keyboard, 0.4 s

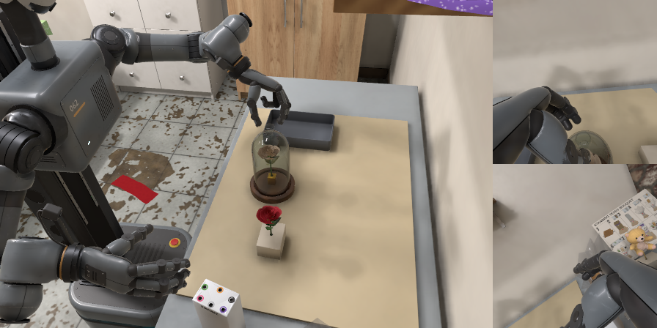R -195 584 399, 71 35 61, 65 -1 -76, 96, tips 17 -13 122, 29 106 123, 6 107 125, -18 107 121. L 10 614 797, 4 88 -47, -100 0 -8, 39, tips 17 -19 124, 26 -74 125, 6 -74 125, -13 -40 67. Base. Camera 869, -5 69 72, 100 8 0

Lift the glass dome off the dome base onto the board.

L> f11 s7 x14 thumb 0 -6 0 index -1 8 0 middle 0 7 0
